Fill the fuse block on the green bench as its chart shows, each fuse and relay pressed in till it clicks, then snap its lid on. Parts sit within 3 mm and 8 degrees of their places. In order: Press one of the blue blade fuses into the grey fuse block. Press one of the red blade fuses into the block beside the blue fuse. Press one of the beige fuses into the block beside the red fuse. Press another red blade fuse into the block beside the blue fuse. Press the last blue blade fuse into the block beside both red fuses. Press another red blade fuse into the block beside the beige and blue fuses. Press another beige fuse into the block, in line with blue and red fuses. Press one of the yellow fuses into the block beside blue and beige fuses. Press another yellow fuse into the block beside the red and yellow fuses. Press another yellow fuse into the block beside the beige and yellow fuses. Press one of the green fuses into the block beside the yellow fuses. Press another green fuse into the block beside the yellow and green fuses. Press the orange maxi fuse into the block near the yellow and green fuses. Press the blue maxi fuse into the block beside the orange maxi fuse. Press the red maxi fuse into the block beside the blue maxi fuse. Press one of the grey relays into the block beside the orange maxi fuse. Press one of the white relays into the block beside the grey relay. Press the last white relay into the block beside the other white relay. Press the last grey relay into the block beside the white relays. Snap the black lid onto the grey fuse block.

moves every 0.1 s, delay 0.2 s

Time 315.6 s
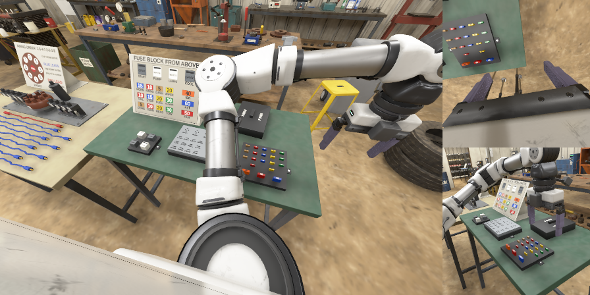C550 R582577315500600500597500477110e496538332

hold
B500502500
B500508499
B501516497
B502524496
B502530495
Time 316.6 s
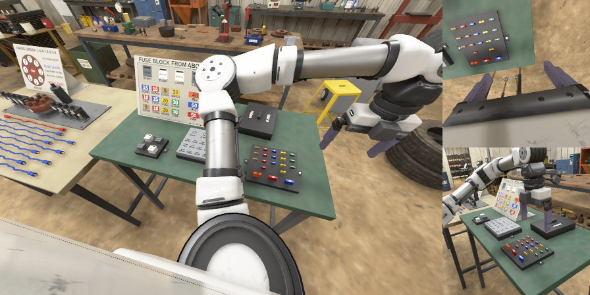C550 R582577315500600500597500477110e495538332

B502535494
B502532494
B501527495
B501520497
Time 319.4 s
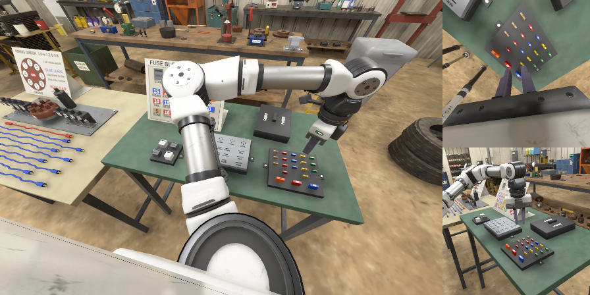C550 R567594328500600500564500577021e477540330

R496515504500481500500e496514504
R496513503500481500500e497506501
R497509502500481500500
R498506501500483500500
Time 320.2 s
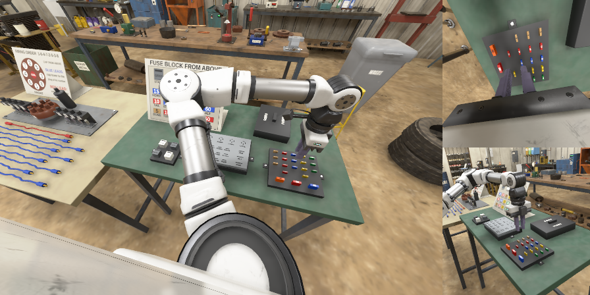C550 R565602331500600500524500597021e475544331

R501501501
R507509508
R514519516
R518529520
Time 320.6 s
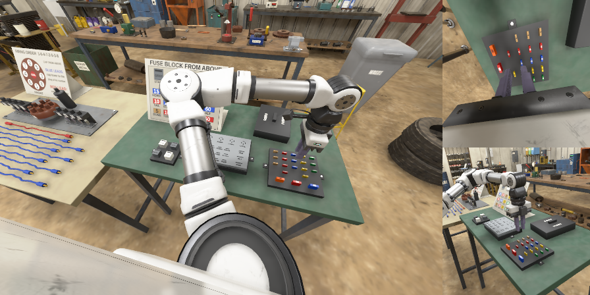C550 R566603332500600500524500597021e476545332

R517535521
R512534515
R506529508
R502520503
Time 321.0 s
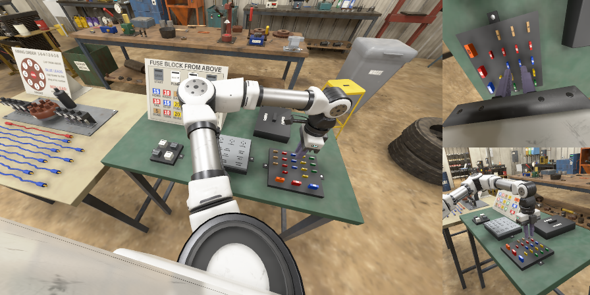C550 R573617340499600500524500597021e483552335

R500512501
R500505500
hold
R500500500
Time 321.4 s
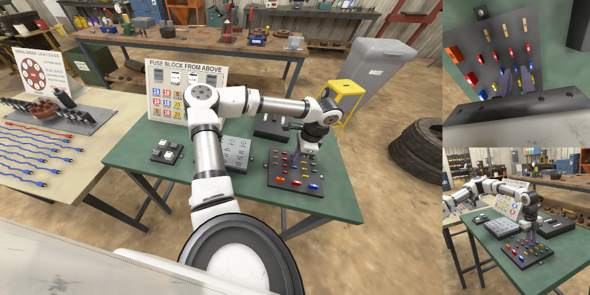C550 R573623341500600500524500597021e484555336

hold
R500501500
R500506499
R501511499
R501510499
R500507500
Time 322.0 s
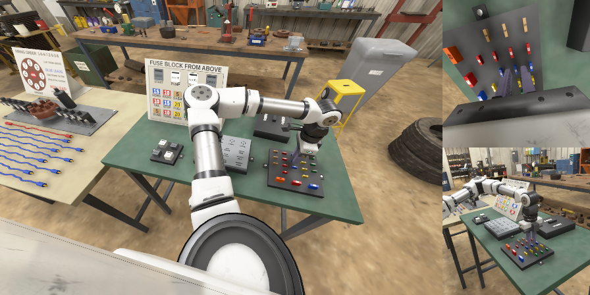C550 R573625340500600500524500597021e484557336

R500504500
R500502500
hold
R500500500500500500480
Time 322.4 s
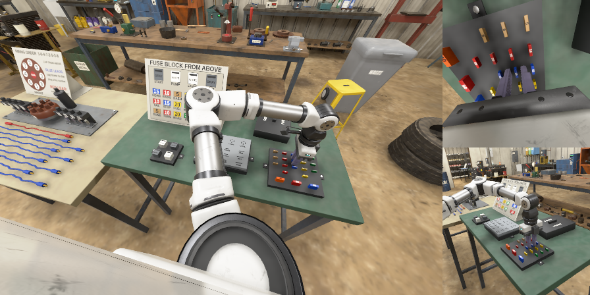C550 R573628340500600500524500597021e484557337

hold
hold
hold
hold
hold
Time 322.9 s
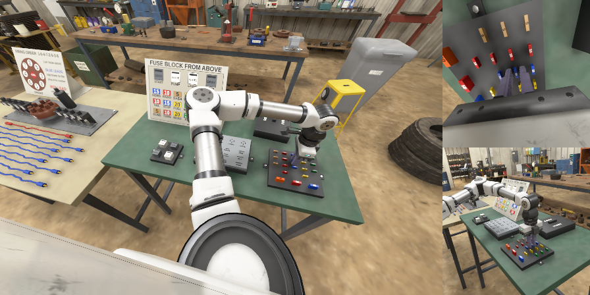C550 R573628340500600500524500597005e484558337

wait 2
R500493500
R499484500
R495474501
R489467502
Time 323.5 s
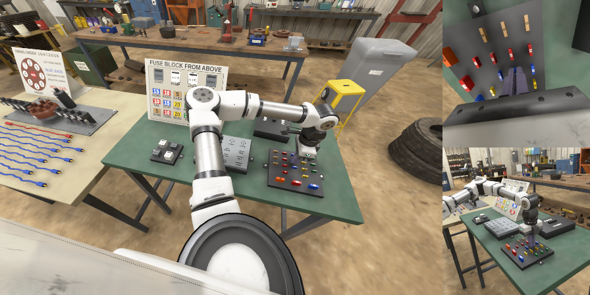C550 R573626340500600500524500597004e484556336

R476468505
R462475508
R453487510
R450496511
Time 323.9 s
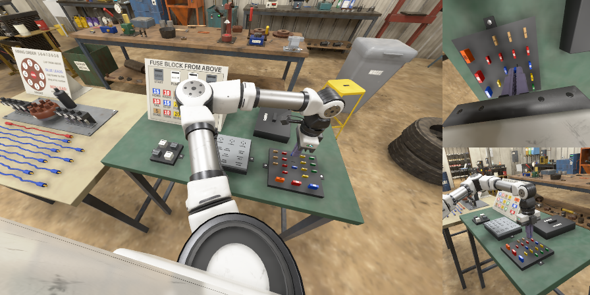C550 R568614341500600501524499597004e478551334

R450500510
R450500510
R450500511
R450500511
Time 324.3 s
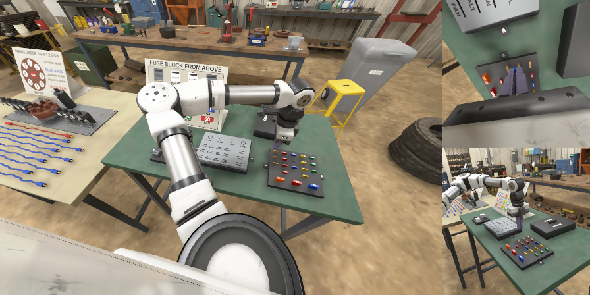C550 R545611346500600500524500597004e454550323

R449500510
R449500510
R450500511
R450500511
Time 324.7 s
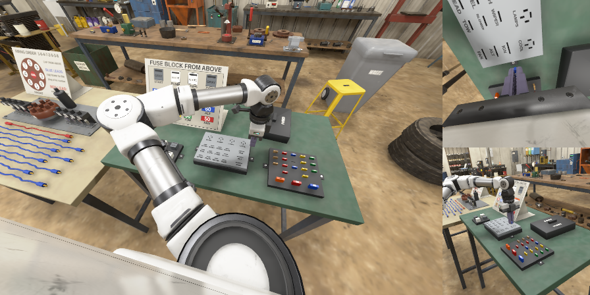C550 R525611350500600500524500597004e442552315

R450501511
R449501511
R449500511
R451500510
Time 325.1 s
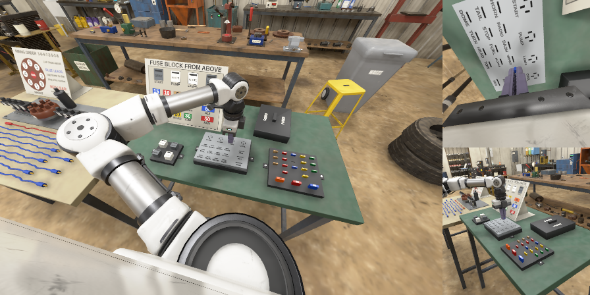C550 R501611356500600500524500597004e428555300

R459502509
R468504507
R483506504
R494507501
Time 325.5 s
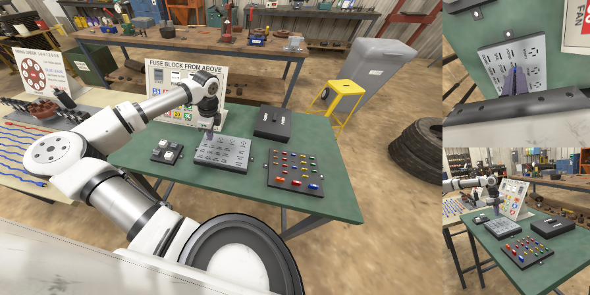C550 R481611360500600500524500597004e422557291

R500505500
hold
hold
hold
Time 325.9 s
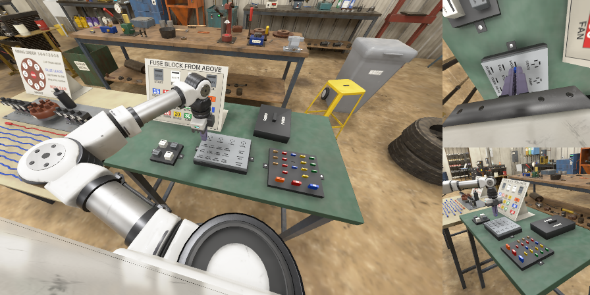C550 R478614360500600500524500597004e421558290

R500507500
R499514499
R499514499
R500509500
R500505500
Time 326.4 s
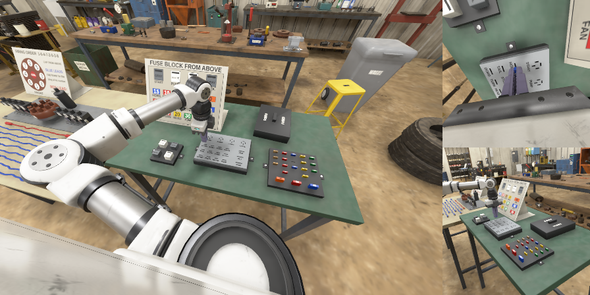C550 R478617360500600500524500597004e421560290

hold
hold
hold
R500500499
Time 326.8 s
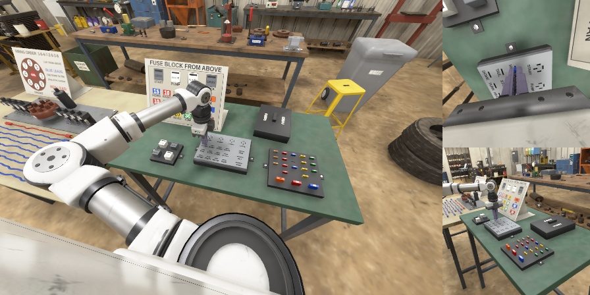C550 R478619360500600500524500597004e421561290

R500501499
R500502499
R500503500
R500505500
R501507500
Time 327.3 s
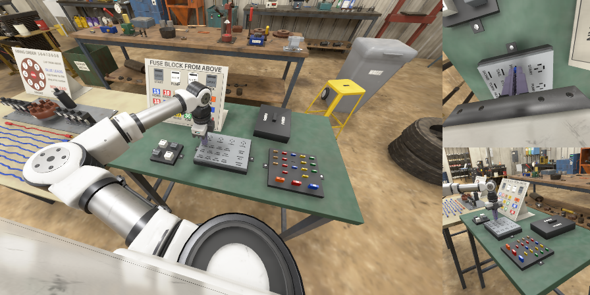C550 R478620360500600500524500597004e421561290

R501509500
R500511500
R500511500
R500508500
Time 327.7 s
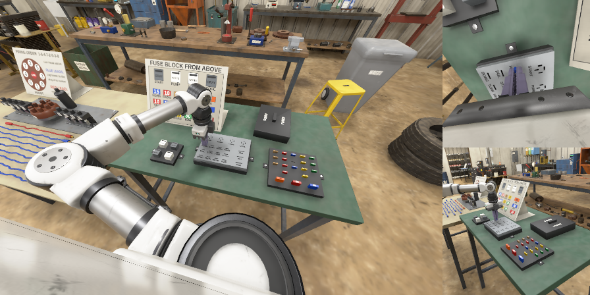C550 R478622360500600501524499597004e421562291

R500503500
R500500500
hold
hold
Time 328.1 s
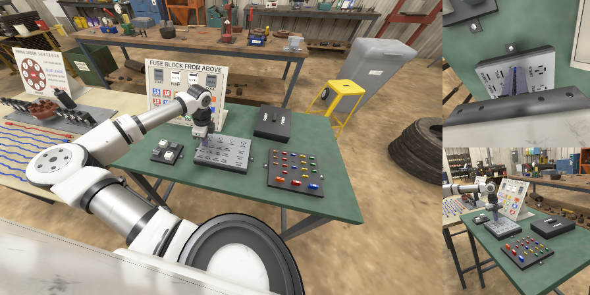C550 R478622360500600500524500597004e421562290

R500500500500500500516
hold
hold
hold
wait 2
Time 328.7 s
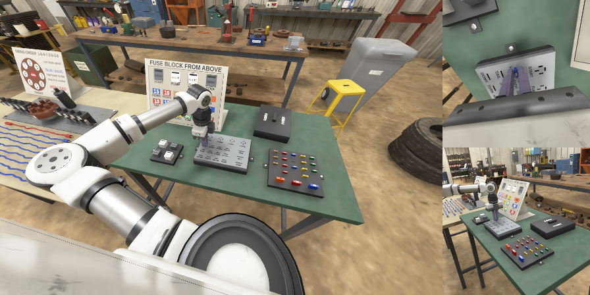C550 R478622360500600500524500597020e421562290

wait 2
R500493500
R502487499
R514484495
R528486491
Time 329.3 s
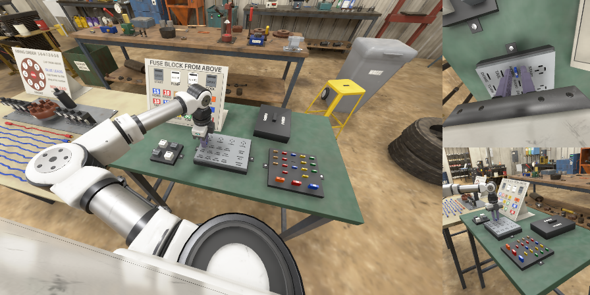C550 R478620360500600500524500597020e421561290

R539491489e510496517
R545496487
R548499486
R548500486
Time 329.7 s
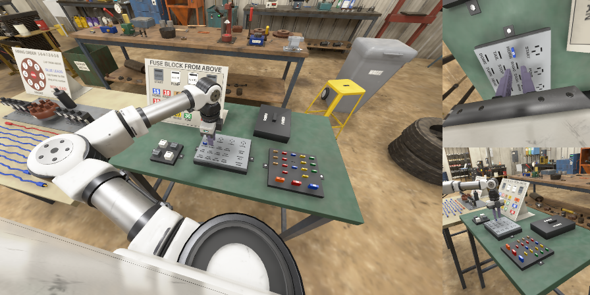C550 R491615356500600500524500597020e425558297

R548500485
R548500485
R549500486
R549500486
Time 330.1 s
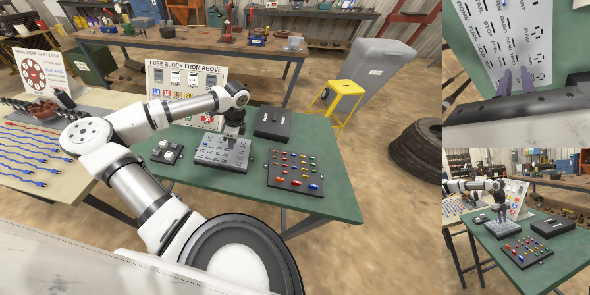C550 R512615350499600500524500597020e434556308

R548500485
R547500485
R548500486
R548501486
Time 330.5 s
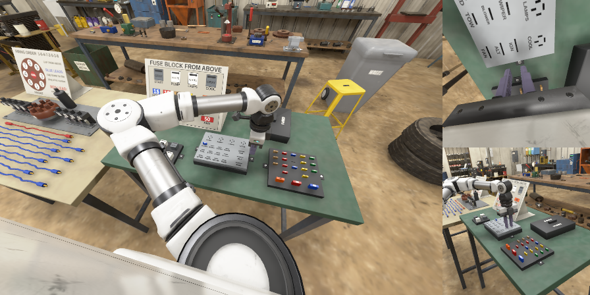C550 R533615343499600500524500597020e449553320

R548503486
R545507487
R534514490
R522519493
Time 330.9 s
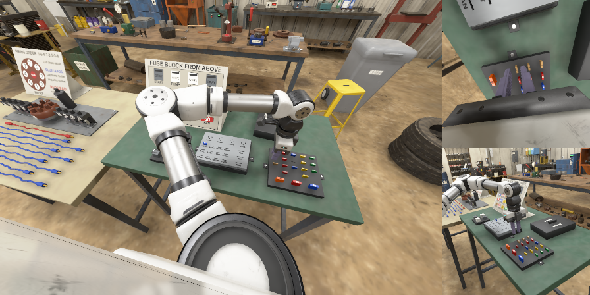C550 R551615338500600500524500597020e462552328

R510516497
R503511499
hold
R500502500
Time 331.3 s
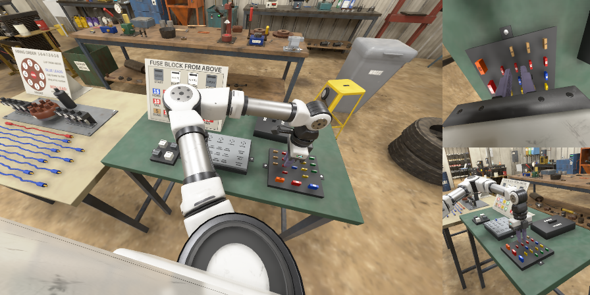C550 R562623335500600500524500597020e472555333

hold
hold
R500506500
R500511500
R500511500
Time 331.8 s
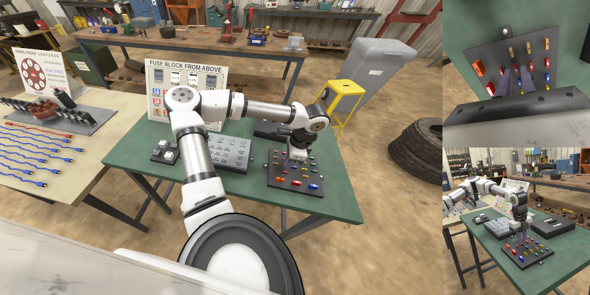C550 R562624335500600500524500597020e472555333

R500508500
R500504500
hold
hold
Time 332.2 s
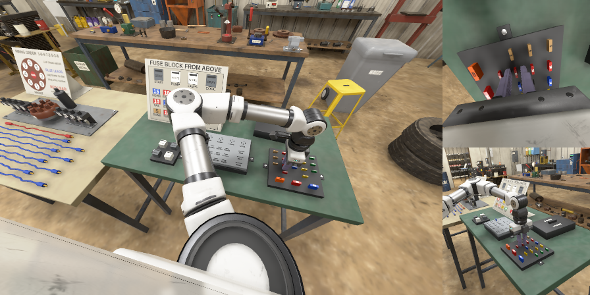C550 R562628335500600500524500597020e473557334

R500500500501500500480
hold
hold
hold
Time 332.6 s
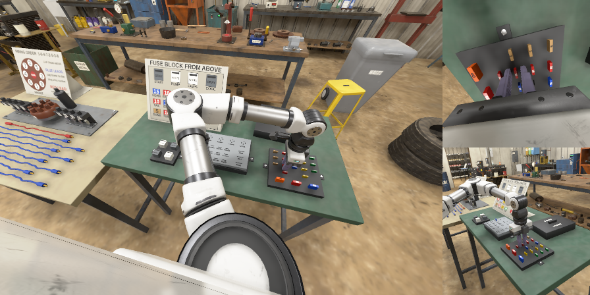C550 R562628335500600501524499597012e473557334

hold
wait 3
R500493500
R499485500
R494474501
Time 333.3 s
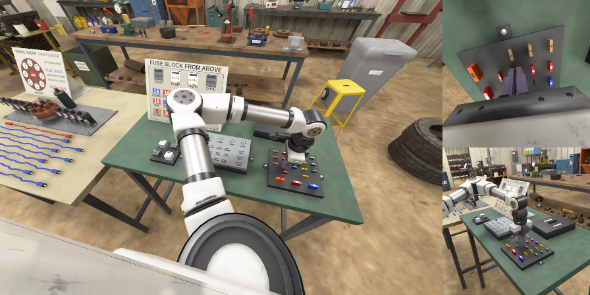C550 R562628335500600501524499597004e473557334

R486467503
R472470506499500500500
R458480508e460497481
R450490510
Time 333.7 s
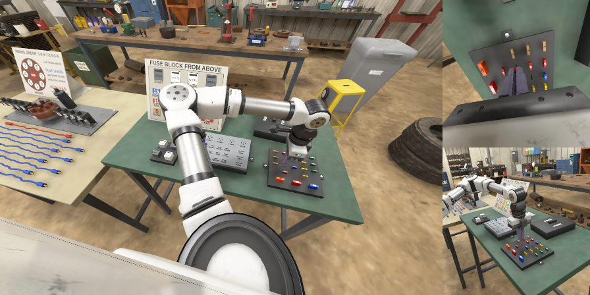C550 R558616336500600501524499597004e466551330

R448497511
R448500511
R448501511
R448500510
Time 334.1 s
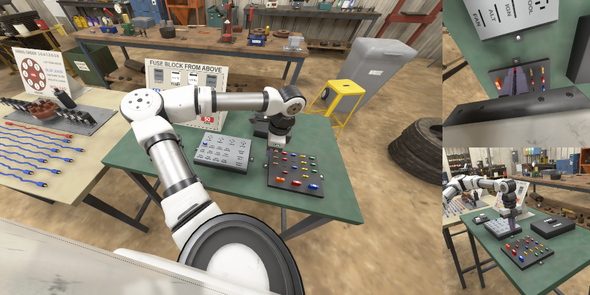C550 R537612340501600500524499597004e446553318

R448500510
R448500511
R448500511
R448500511
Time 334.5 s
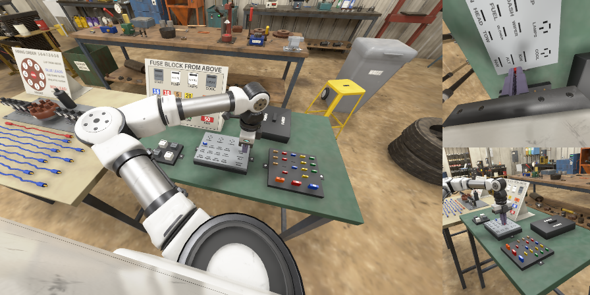C550 R514612345500600500524499597004e431555304

R448500511
R448502511
R450505511
R461511508
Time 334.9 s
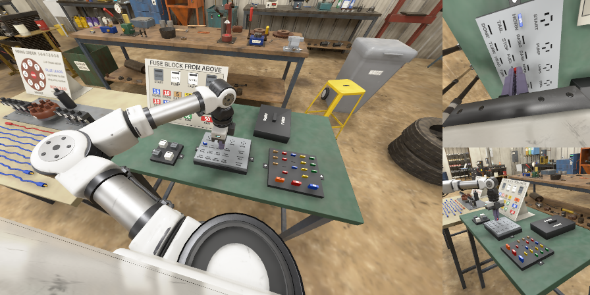C550 R491612349500600500524500597004e421558290

R474516505
R487515503
R496511501
hold
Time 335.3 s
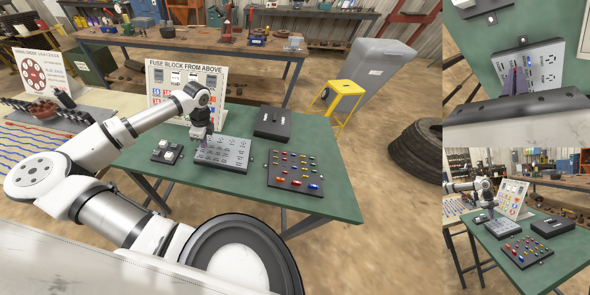C550 R476618352500600500524500597004e418562284

hold
R501500500
hold
hold
hold
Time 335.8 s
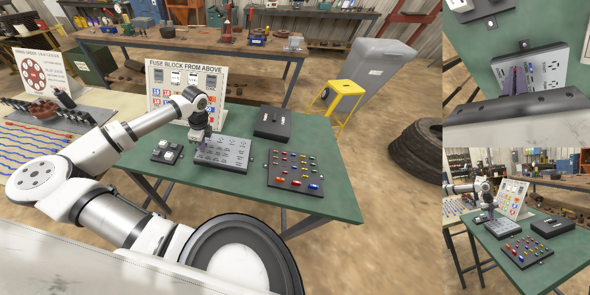C550 R476620352500600500524500597004e417563284

hold
R501501500
R501502500
R500503500
R500504500
R500507500
R500509500
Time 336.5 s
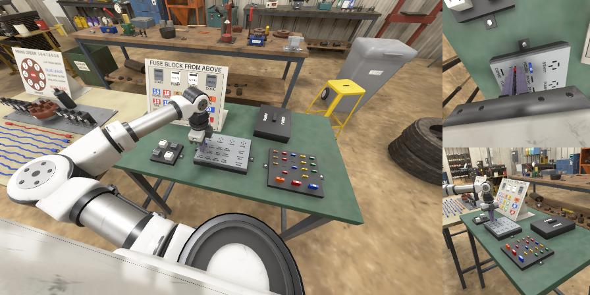C550 R476620352500600500524500597004e417563284

R500511500
R500511500
R500508500
R500503500
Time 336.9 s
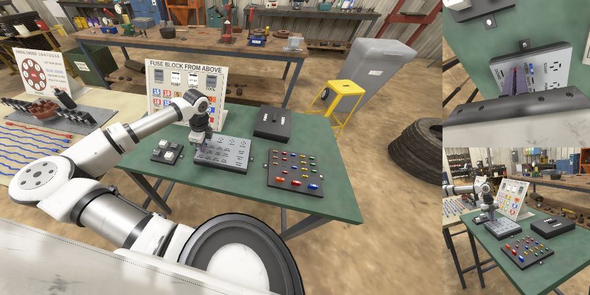C550 R476622353500600501524499597004e417564284

R500500500
R500499500
hold
hold
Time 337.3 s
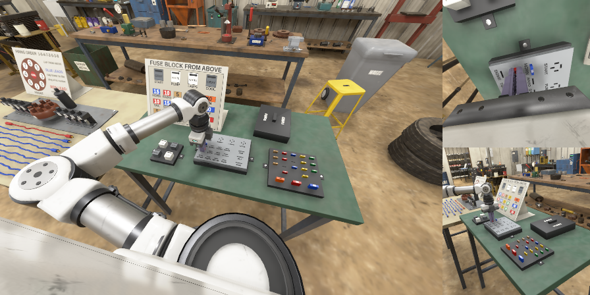C550 R476622352500600500524500597004e417564284

R500499500500500500516
hold
hold
hold
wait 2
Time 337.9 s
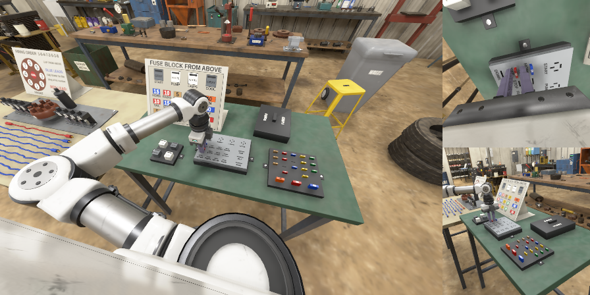C550 R476622352500600500524500597020e417564284

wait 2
R500494500
R502488500
R514484498
R529485494
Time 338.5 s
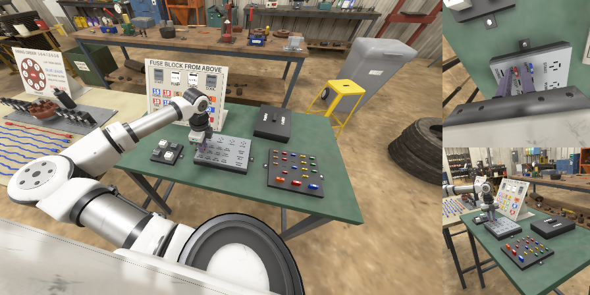C550 R477619352500600500524500597020e418562284

R541491492
R548496491
R550499490e517498530
R550500489
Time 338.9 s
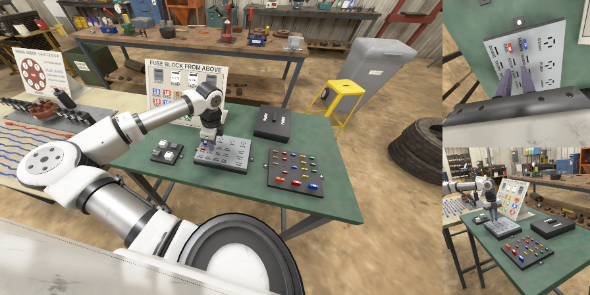C550 R493615349500600500524500597020e423559293

R550501490
R551500490
R551500490
R550500490
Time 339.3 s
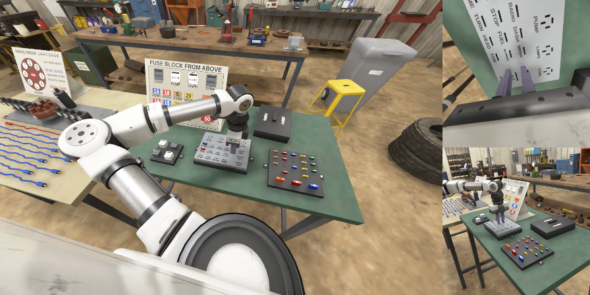C550 R512615345500600500524500597020e430557303

R550500490
R550500490
R550503490
R547507491
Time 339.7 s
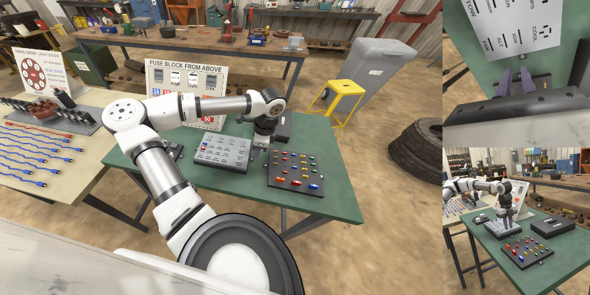C550 R536615340500600500524500597020e449554321

R536514493
R522519496
R510517498
R503511499
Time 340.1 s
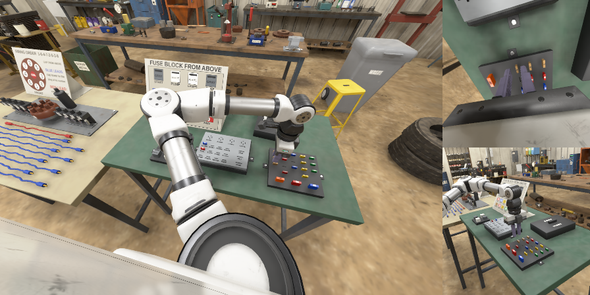C550 R551619337499600500524500597020e461554328

R500505500
R500502500
hold
hold
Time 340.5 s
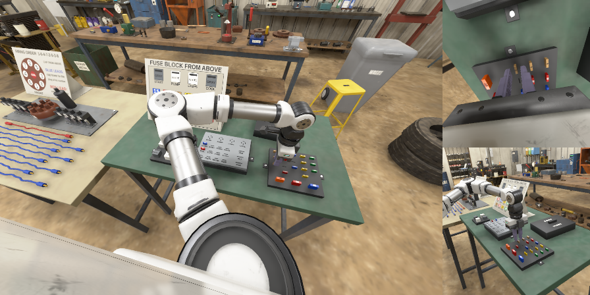C550 R553624337500600500524500597020e463557330

R500505500
R500511499
R500511499
R500508500
hold
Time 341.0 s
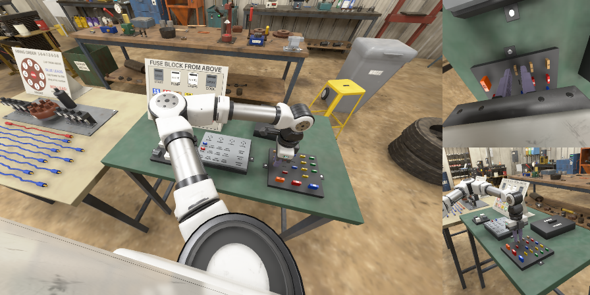C550 R553627337500600500524500597020e464558330

hold
R500500500500500500480
hold
hold
hold
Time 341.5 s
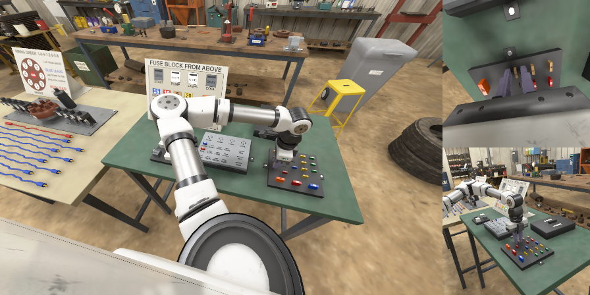C550 R553628337500600500524500597020e464559330

hold
hold
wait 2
R500493500
R499484500
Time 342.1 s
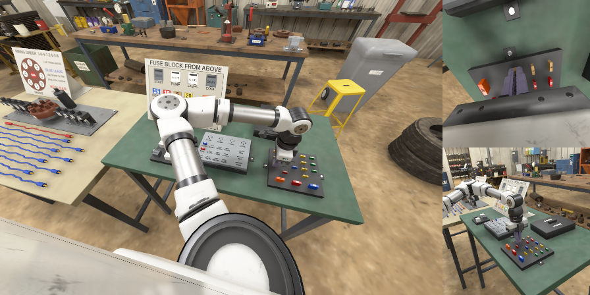C550 R553628337500600500524500597004e464559330

R493473501
R485467501
R470471503
R456481504e459498475
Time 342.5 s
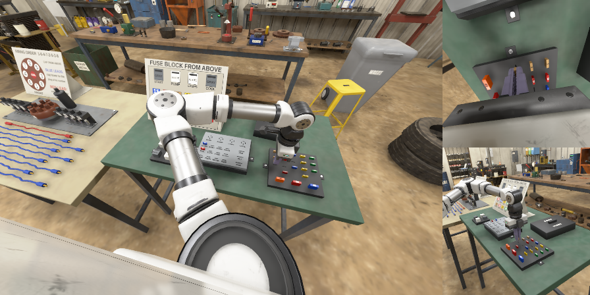C550 R551619337500600500524500597004e460554328

R448491505
R446497505
R446500506
R446500506
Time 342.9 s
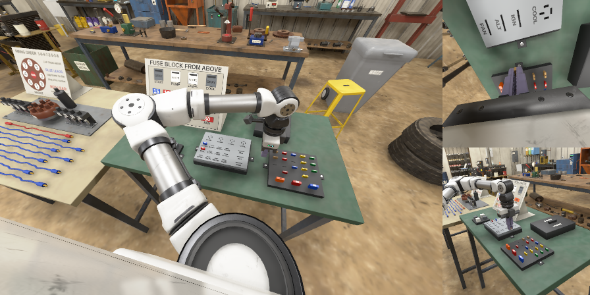C550 R532612339500600500524499597004e442554315

R445500506
R445500505
R446500505
R446500506
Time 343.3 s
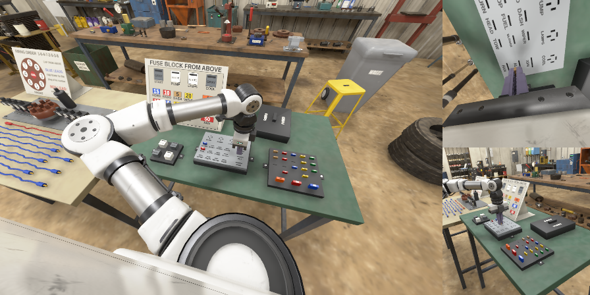C550 R508612342500600500524500597004e426557298

R446502506
R448505506
R459511504
R472516503
